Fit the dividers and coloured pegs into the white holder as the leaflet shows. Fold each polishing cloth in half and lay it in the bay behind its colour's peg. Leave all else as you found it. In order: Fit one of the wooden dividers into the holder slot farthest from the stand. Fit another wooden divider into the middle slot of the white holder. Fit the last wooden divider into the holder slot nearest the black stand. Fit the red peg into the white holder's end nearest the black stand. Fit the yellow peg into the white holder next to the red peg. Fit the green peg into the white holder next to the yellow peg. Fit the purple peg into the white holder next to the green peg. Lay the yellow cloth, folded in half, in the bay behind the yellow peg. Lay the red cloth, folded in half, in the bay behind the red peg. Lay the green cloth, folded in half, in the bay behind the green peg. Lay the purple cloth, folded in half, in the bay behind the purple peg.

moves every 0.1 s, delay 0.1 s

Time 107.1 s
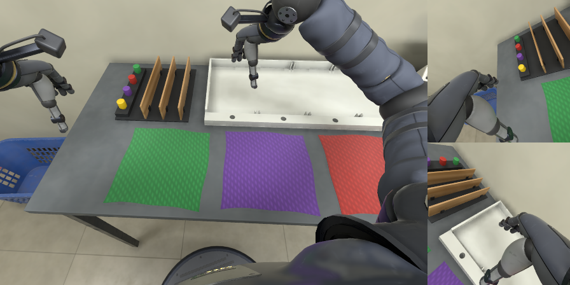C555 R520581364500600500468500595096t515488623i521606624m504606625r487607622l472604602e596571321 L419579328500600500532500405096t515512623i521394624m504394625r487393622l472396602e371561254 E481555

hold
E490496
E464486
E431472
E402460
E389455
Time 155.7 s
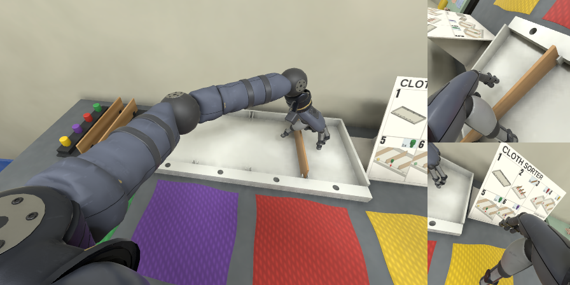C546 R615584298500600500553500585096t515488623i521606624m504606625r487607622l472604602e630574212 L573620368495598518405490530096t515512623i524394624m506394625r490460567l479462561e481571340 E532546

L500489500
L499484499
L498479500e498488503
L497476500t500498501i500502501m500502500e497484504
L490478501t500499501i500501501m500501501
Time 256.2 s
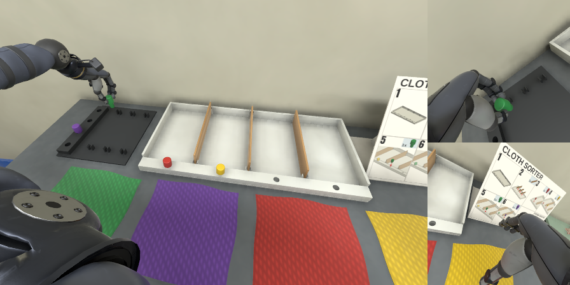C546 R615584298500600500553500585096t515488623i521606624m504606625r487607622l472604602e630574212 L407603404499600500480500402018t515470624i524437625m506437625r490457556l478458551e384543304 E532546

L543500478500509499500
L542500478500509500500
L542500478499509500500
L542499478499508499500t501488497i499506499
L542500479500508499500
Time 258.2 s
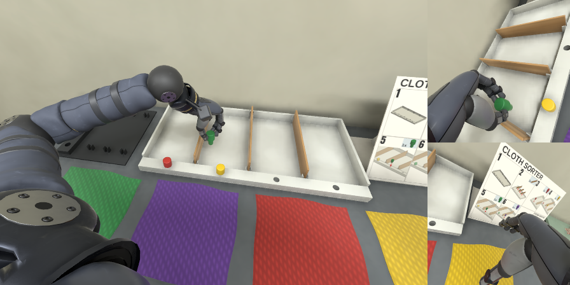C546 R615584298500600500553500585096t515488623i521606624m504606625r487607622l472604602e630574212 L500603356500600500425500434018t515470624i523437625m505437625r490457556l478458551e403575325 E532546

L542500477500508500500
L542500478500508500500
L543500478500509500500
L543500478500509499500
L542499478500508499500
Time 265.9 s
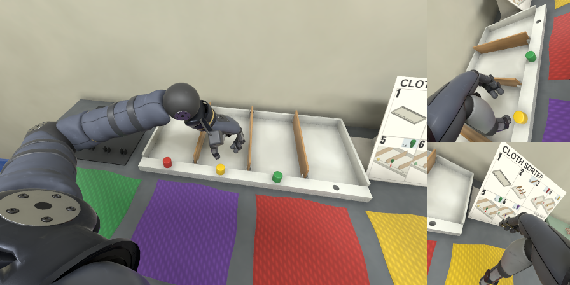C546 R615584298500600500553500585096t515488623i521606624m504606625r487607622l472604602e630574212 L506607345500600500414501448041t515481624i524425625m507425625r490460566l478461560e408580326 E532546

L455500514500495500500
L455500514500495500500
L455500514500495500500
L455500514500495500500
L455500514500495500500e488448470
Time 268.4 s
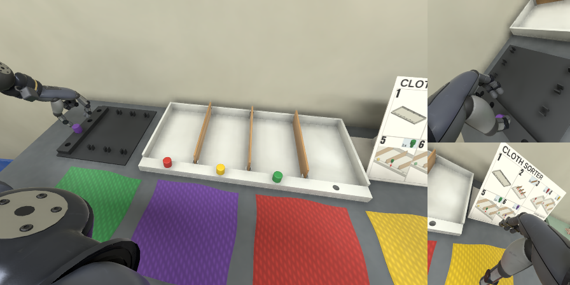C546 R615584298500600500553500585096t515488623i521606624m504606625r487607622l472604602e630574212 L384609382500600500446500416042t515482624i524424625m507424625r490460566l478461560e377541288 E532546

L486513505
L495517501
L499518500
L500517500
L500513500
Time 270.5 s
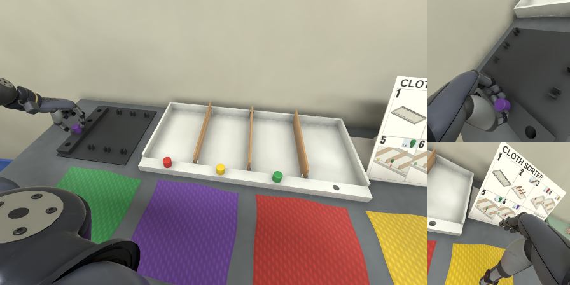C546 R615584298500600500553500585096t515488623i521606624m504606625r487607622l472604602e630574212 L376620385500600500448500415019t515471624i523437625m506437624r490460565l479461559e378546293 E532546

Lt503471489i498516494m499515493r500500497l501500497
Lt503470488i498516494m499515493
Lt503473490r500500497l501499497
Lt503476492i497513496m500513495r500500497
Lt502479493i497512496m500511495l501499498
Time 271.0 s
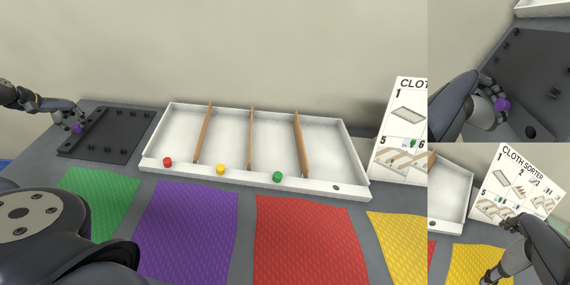C546 R615584298500600500553500585096t515488623i521606624m504606625r487607622l472604602e630574212 L376620385500600500448500415016t515470623i524438625m506438624r490460563l479461557e378546293 E532546

Lt502483495i498509498m500508497r500500497l500500498
Lt501487496i499508497m500507497l500500498
L500499499t501491498i499506498m500505498r500500497l500500498
L500497500t500494499i499504499m500503499r500499497l500499498
L500493500l500499498
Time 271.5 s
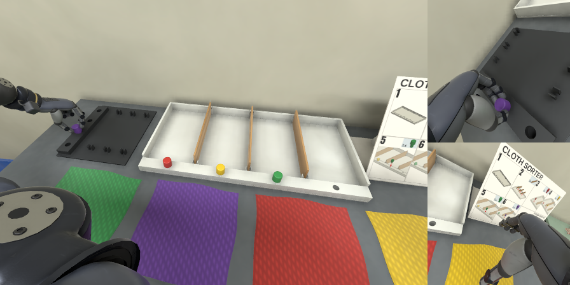C546 R615584298500600500553500585096t515488623i521606624m504606625r487607622l472604602e630574212 L376620384500600500448500415018t515471624i524438625m506438625r490460559l479460553e378546293 E532546

L500489500
L499485499t501494499r499499499l500499499
L500482500r499498500
L501480499t501495499i500503499m500502499
L502478499t500496499r500499501l500500501
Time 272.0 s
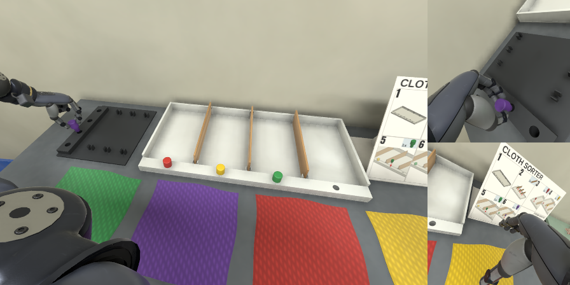C546 R615584298500600500553500585096t515488623i521606624m504606625r487607622l472604602e630574212 L376614385500600500448500415019t515472624i524438625m506438625r490459557l478459551e378545292 E532546

L507478498r500500501
L516482496500501500500i499502499m500501500r500501502l501501502
L526489492500503500500t501494498i499503499m500502499e499487491
L536495490500504500500t501492498m500503499r500499500l501500500
L542498488500504500500t501491498i499505499r500499498
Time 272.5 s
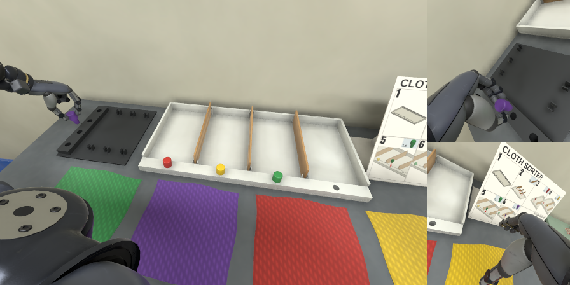C546 R615584298500600500553500585096t515488623i521606624m504606625r487607622l472604602e630574212 L383604383500600500446500416019t515472624i524438625m506437625r490459559l479459553e377540287 E532546

L545499487500504500500t501487497i499507498m500506498l500499498
L545499487500504499500t501486496r500499498
L544500488500504499500i499509497m500507497
L544500488500505500500t501488497i499508498m500506498
L545500487500505500500t501489497i499507498
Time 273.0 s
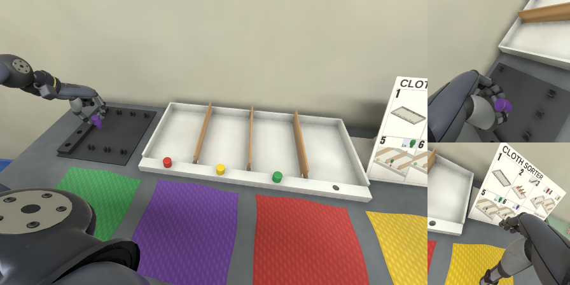C546 R615584298500600500553500585096t515488623i521606624m504606625r487607622l472604602e630574212 L407604376500600500440500420018t515471624i524438625m506438625r490457557l478458551e377534283 E532546

L545500487500504499500t501490497
L545499487500504499500t501491498i499506498m500505498r500500499e505490506
L545499488500504500500t501492499i499505499m500504499
L544500488499504500500t501493499
L545500488500505499500i499504499m500503499
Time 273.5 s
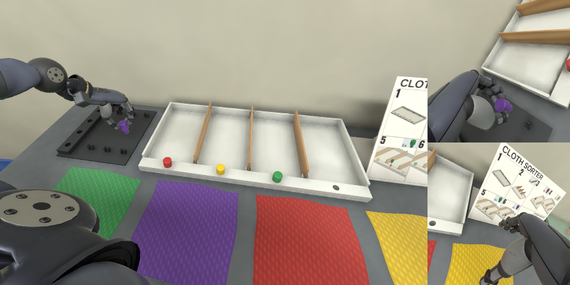C546 R615584298500600500553500585096t515488623i521606624m504606625r487607622l472604602e630574212 L431603369499600500433500425018t515472624i524438625m506438625r490457556l478458551e380529286 E532546

L544500487500505499500t501494499i499503499m500502499r500500501l500500501
L545500487500504500500t500495499r500501502l500501502
L545500487500504500500t500496499i499502499m500501499r500501503l501501503
L545500488500504499500t500497499r500501503l501501503
L544500488500504499500r500501503l501501503
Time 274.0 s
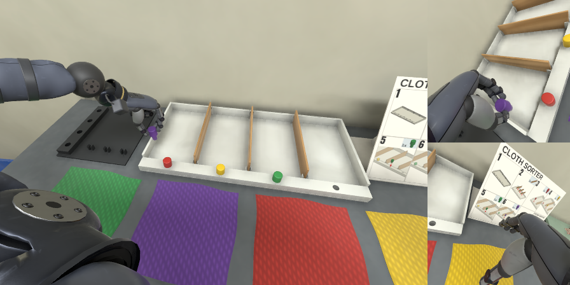C546 R615584298500600500553500585096t515488623i521606624m504606625r487607622l472604602e630574212 L456603362500600500427500431019t515472625i524438625m506438625r490458558l478459553e383529295 E532546

L544500487500504500500r500501503
L545500487500505500500t501493498i500504499m500503499r500501501
L545500488500505499500t501489498i499505499m500504499r500500498l500499499
L544500488500504499500t501488497i499506498m500505498l500500498
L544499487500504500500r500500497
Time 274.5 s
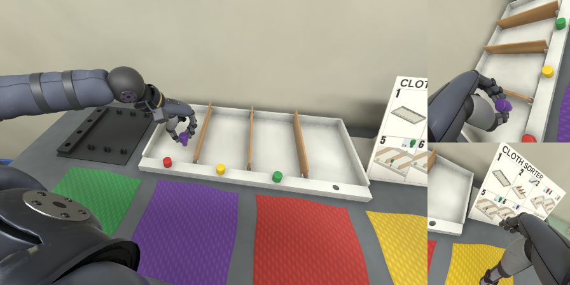C546 R615584298500600500553500585096t515488623i521606624m504606625r487607622l472604602e630574212 L480604355500600500422500438019t515472624i524438625m506438625r490459561l479460555e386551310 E532546

L545499487500504500500t501491498r500499497l500499498
L546500487500504500500t501492498i499505499m500504499l500499498
L546500487500505500500
L545500487500505501500t501493498m500503499r499499499l500499499
L544500487500504500500t501494499i499504499
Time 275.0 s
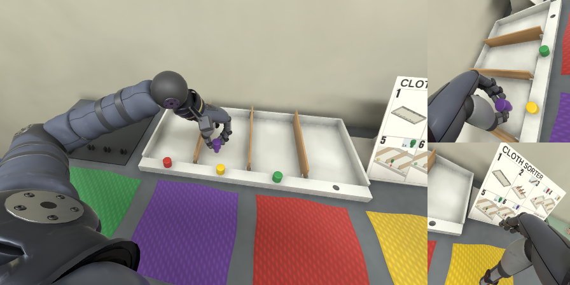C546 R615584298500600500553500585096t515488623i521606624m504606625r487607622l472604602e630574212 L504603349500600500417500444019t515472624i524438625m507438625r490458557l478459552e409583326 E532546

L545500487500504500500t500495499i500503499m500502499r500500501
L545500487500504500500t500496499r500501502l501501502
L545500487500504500500r500501503
L544500487500505500500l501501502
L544499487500505499500t501495499r500500502
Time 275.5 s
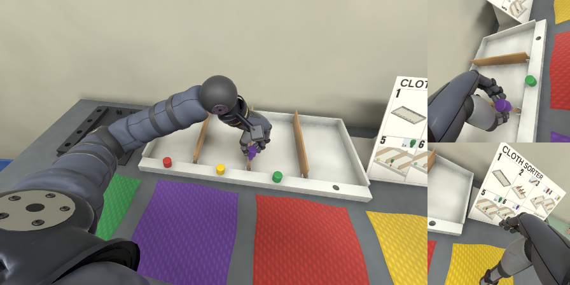C546 R615584298500600500553500585096t515488623i521606624m504606625r487607622l472604602e630574212 L529603342500600500413499450019t515473624i524438625m507438625r490458558l479459553e436592335 E532546

L544499487500504499500t501493498i499503499
L544500487501504500500t501492498i499504499m500503499r500500499
L545500487501504500500r500499498l500500499
L545500488500504499500t501491498i499505499m500504499l500499498
L544500488500504499500t501490498i499506498r500499498
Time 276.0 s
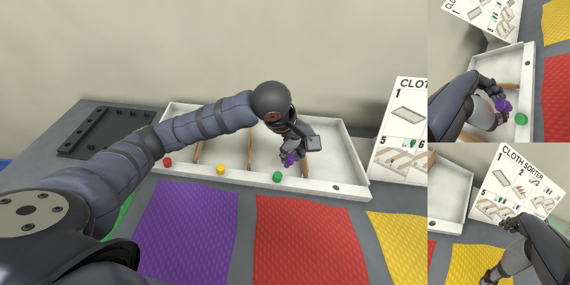C546 R615584298500600500553500585096t515488623i521606624m504606625r487607622l472604602e630574212 L553603335499600500409499458019t515472624i524438625m507438625r490458559l479459554e461593337 E532546

L544500487500505499500r500499498l500499498
L544499487500505499500t501491498i499505498e538490494
L542500488500504500500t501493499i499504499
L537502489500503500500t501494499m500503499
L528505491500502499500i499503499r500501501l501501501
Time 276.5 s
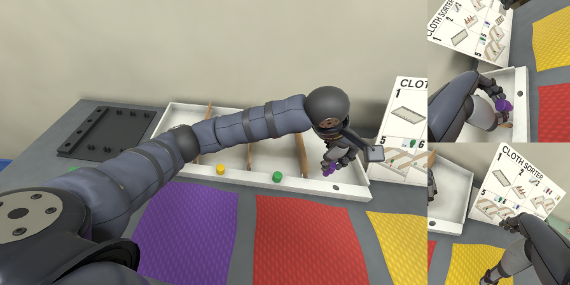C546 R615584298500600500553500585096t515488623i521606624m504606625r487607622l472604602e630574212 L577603328499600500406499466019t515472624i524438625m507438625r490457557l478458551e483589333 E532546

L517509495500502499500t500495499m500502499l501501502
L508512498t500496499i499502499m500501499r500501502
L502514500t500497499r500501503l500501503
L500515500
L499514500t500493498i500504499m499503499
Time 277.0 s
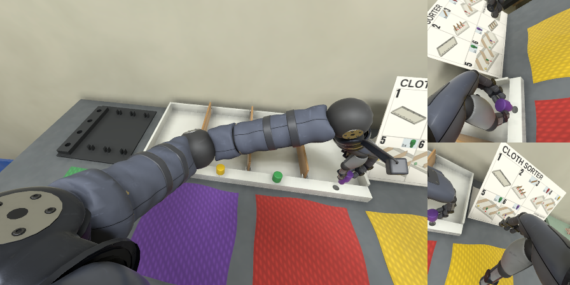C546 R615584298500600500553500585096t515488623i521606624m504606625r487607622l472604602e630574212 L586609326500600500405500469020t516472624i523437625m507438625r490458559l479459553e489590330 E532546

L500511500t501489498i499506499m499504499r500500499l500500499
L500508500t501486496i499507498m499506498r499499498l500499498
L500505500i499508498r500499497l501499498
Lt501489497i499507498l501499498
Lt500491498i499506498m500505498r500499498l500499498
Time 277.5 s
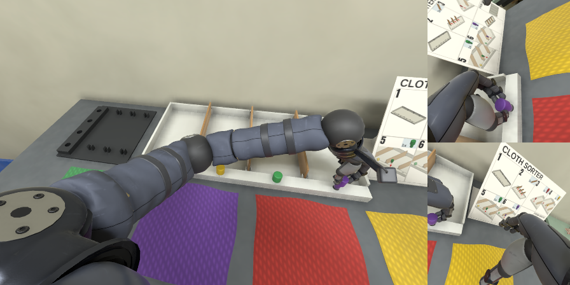C546 R615584298500600500553500585096t515488623i521606624m504606625r487607622l472604602e630574212 L586614326500600500405500468018t516471624i524438625m506438625r490458558l478459553e488593329 E532546

Lt500492498i499505498m501504498
Lt500493499i499504499m501503499
L500500500t500494499
L500501500l501500501
L501502501m500503499r500500501
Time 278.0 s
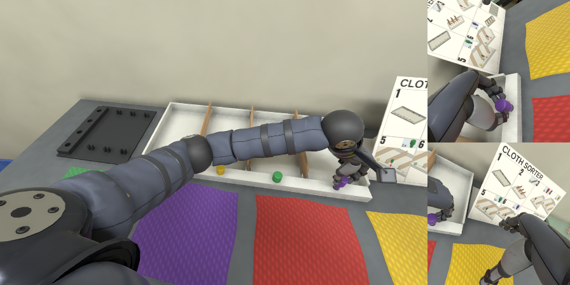C546 R615584298500600500553500585096t515488623i521606624m504606625r487607622l472604602e630574212 L586614326500600500405500468019t515472624i524438625m507438625r490457557l478458551e488593329 E532546

L501504501t500495499i500503499m500502499r500501502l501501502
L500505500t500496499i500502499r500501502
L500505499t500497499m500501499r500501503l500501502
L500505500m500501500r500501503l500501502
L499506500t501495499m500502500l500501502
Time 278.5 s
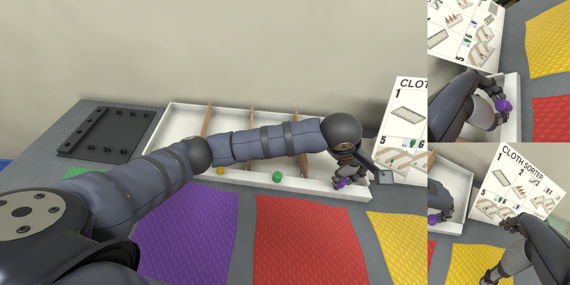C546 R615584298500600500553500585096t515488623i521606624m504606625r487607622l472604602e630574212 L587616326500600500405500468019t515473624i524438625m507438625r490458559l479459553e488594329 E532546

L499507500t501491498i499504499m499504499r500500501
L500506500t502486497i499507499m499506498r500499498l500499499
L500505500l501499498
L499504500t501488497r500500497
Lt501491498i499505498m500504498r500499497l500499498
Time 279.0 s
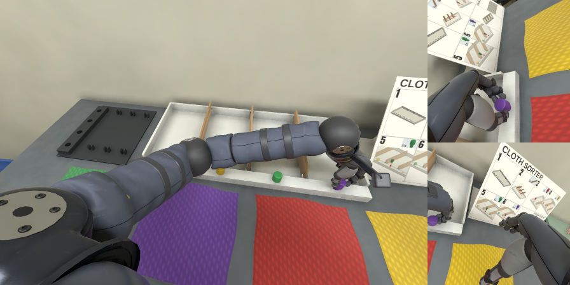C546 R615584298500600500553500585096t515488623i521606624m504606625r487607622l472604602e630574212 L587618326500600500405500468018t515471624i524438626m506438625r490458560l478459554e488595328 E532546

Lt501494499m500503499
Lt501496499i499503499m500502499
L500503500t500497499r500501501l501501501
L500504500i499502499r500501503l501501502
L499505500t500495499i499503499
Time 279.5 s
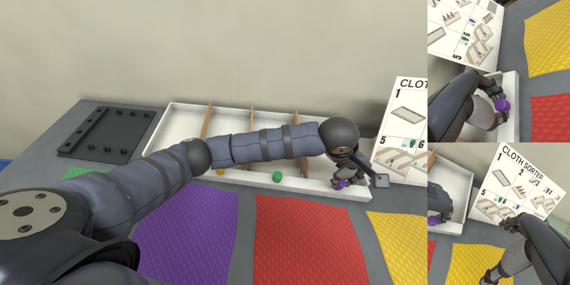C546 R615584298500600500553500585096t515488623i521606624m504606625r487607622l472604602e630574212 L587619326500600500405500468019t515472624i524438625m506438625r490457557l478459552e487595328 E532546

L499507501t501491498i499504499m500503499
L499507500t501487497i499506499m500505499r499500499l500500499
L499507500t501486496i499508498m500506498r499499497l500499498
L499507500
L499507500t501489497i499507498m500505498r500499498l500499498
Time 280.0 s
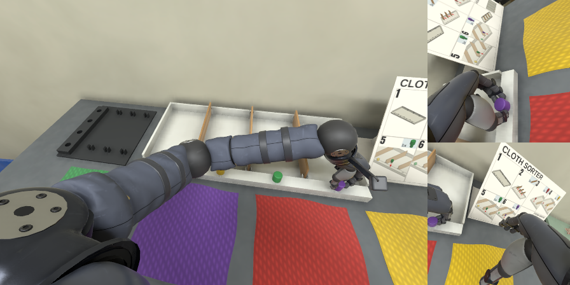C546 R615584298500600500553500585096t515488623i521606624m504606625r487607622l472604602e630574212 L587620326500600500405500469018t515471624i524438626m506438625r490458559l478459553e487596328 E532546

L499506500t501491498i499506498m500504499
Lt501492498r500499499
L499506500
hold
Lt501491498
L499504500t501489497m500505498
L499502500i499507498
L499500500t501495499i499503499m500503499
Lt500501500i500501500m500500501
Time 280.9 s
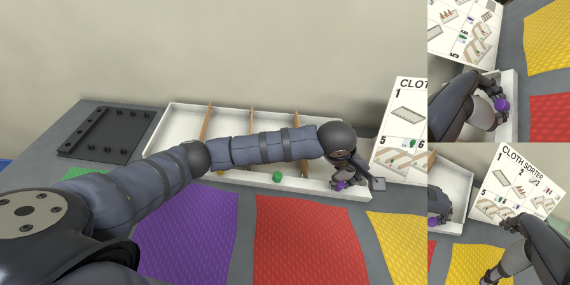C546 R615584298500600500553500585096t515488623i521606624m504606625r487607622l472604602e630574212 L587621326500600500405500468018t515471624i524438625m506438625r490457556l478458551e487596328 E532546

Lt500502500i500499500m500498500
Lt500503500i500497500m500497500
Lt500504500i500496500m500496500
Lt500508500i500490500m500490500r500501502l500501501
Li500490500m500490500r500503504l500500503
Lr500501503l500501504
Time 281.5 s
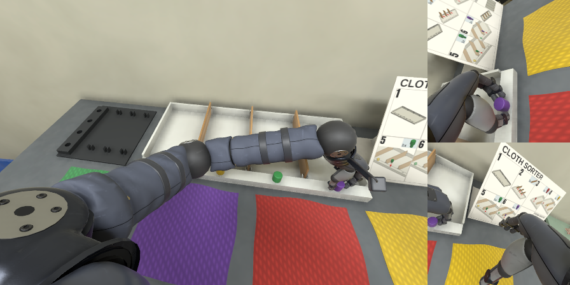C546 R615584298500600500553500585096t515488623i521606624m504606625r487607622l472604602e630574212 L587621326500600500405500468029t515476624i524432625m506433625r490457557l478458551e487596328 E532546

Lr500503504
Lr500502504l501502505
Ll501502503
Ll501501503
L500500500r500500502
